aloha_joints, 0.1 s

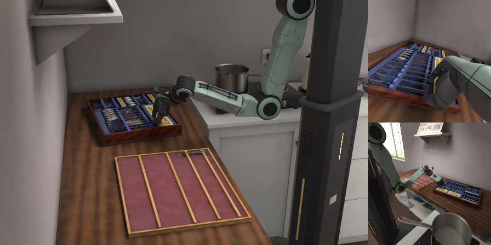R joints -58 6 107 -43 -89 88, 477 360 74, 29 27 -92, 84 -53 11, 4, tips 22 40 129, 24 73 131, 8 52 89, -13 48 79. Torso joints 732. Base. Camera -924 1462 813, 68 -62 -39, -67 -74 0
[-1.008, 0.109, 1.863, -0.745, -1.552, 1.532, 0.03, 0.022, 0.040, 0.129, 0.024, 0.073, 0.131, 0.008, 0.052, 0.089, -0.013, 0.048, 0.079, 0.732, 0.000, 0.000, 0.000]

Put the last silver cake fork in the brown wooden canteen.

[-1.131, 0.054, 1.920, -0.795, -1.632, 1.597, 0.04, 0.022, 0.039, 0.129, 0.024, 0.073, 0.131, 0.008, 0.052, 0.089, -0.013, 0.048, 0.079, 0.732, 0.000, 0.000, 0.000]
